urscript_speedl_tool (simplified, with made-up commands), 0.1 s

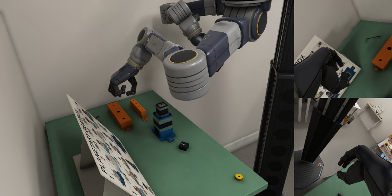R 212 343 837, 1 100 0, 87 -1 -49, 14, tips 15 32 124, 23 61 126, 6 61 125, -10 40 66, -22 39 60. L -122 404 775, 0 100 0, 100 0 7, 7, tips 17 -31 107, 18 -63 108, 7 -44 74, -10 -41 66, -21 -40 59. Base. Camera 607, -4 47 88, 100 9 0

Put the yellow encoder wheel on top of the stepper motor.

right: speedl(in_tool([0.016, -0.050, 0.002, 0.03, -0.01, 0.12]), a=5)
right: rq_move(218)
right: set_thumb([0.000, 0.000, 0.000])
right: set_index([0.000, 0.000, 0.000])
right: set_middle([0.000, 0.000, 0.000])
right: set_ring([0.000, 0.000, 0.000])
right: set_little([0.000, 0.000, 0.000])
left: speedl(in_tool([0.000, 0.000, 0.000, 0.00, 0.00, 0.00]), a=5)
left: rq_move(235)
left: set_thumb([0.000, 0.000, 0.000])
left: set_index([0.000, 0.000, 0.000])
left: set_middle([0.000, 0.000, 0.000])
left: set_ring([0.000, 0.000, 0.000])
left: set_little([0.000, 0.000, 0.000])
set_base([-0.037, 0.004, 0.13])
